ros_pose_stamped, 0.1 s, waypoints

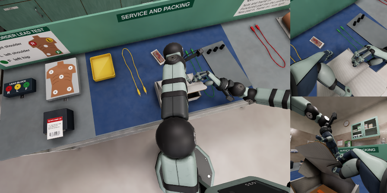R 562 -31 137, 9 93 -35, 80 14 58, 2, tips 11 30 104, 20 44 105, 5 46 104, -8 36 47. L 581 23 178, -60 -38 -71, -77 4 63, 81, tips 13 31 89, 18 -110 90, 4 -111 91, -10 -110 88. Base. Camera 350 261 779, 29 -5 -95, -24 -97 -2
right_pose: {position: {x: 0.5620, y: -0.0312, z: 0.1375}, orientation: {x: -0.395, y: -0.722, z: -0.523, w: 0.223}}
right_gripper: {position: 0.0019}
right_thumb: {thumb_x: 0.0108, thumb_y: 0.0303, thumb_z: 0.1036}
right_index: {index_x: 0.0198, index_y: 0.0438, index_z: 0.1050}
right_middle: {middle_x: 0.0047, middle_y: 0.0459, middle_z: 0.1041}
right_ring: {ring_x: -0.0084, ring_y: 0.0359, ring_z: 0.0469}
left_pose: {position: {x: 0.5809, y: 0.0226, z: 0.1779}, orientation: {x: 0.683, y: -0.622, z: -0.103, w: 0.369}}
left_gripper: {position: 0.0806}
left_thumb: {thumb_x: 0.0127, thumb_y: 0.0306, thumb_z: 0.0891}
left_index: {index_x: 0.0178, index_y: -0.1097, index_z: 0.0896}
left_middle: {middle_x: 0.0037, middle_y: -0.1105, middle_z: 0.0911}
left_ring: {ring_x: -0.0104, ring_y: -0.1100, ring_z: 0.0883}
base: {forward: 0.0000, left: 0.0000, turn_left: 0.000}

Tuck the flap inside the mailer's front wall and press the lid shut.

right_pose: {position: {x: 0.5630, y: -0.0318, z: 0.1347}, orientation: {x: -0.398, y: -0.723, z: -0.519, w: 0.225}}
right_gripper: {position: 0.0002}
right_thumb: {thumb_x: 0.0147, thumb_y: 0.0544, thumb_z: 0.0926}
right_index: {index_x: 0.0173, index_y: 0.0334, index_z: 0.1001}
right_middle: {middle_x: 0.0041, middle_y: 0.0316, middle_z: 0.0959}
right_ring: {ring_x: -0.0084, ring_y: 0.0359, ring_z: 0.0468}
left_pose: {position: {x: 0.5713, y: -0.0018, z: 0.1671}, orientation: {x: 0.684, y: -0.622, z: -0.099, w: 0.367}}
left_thumb: {thumb_x: 0.0125, thumb_y: 0.0269, thumb_z: 0.0926}
left_index: {index_x: 0.0177, index_y: -0.1071, index_z: 0.0917}
left_middle: {middle_x: 0.0036, middle_y: -0.1087, middle_z: 0.0926}
left_ring: {ring_x: -0.0104, ring_y: -0.1087, ring_z: 0.0900}
base: {forward: -0.0002, left: 0.0001, turn_left: 0.000}
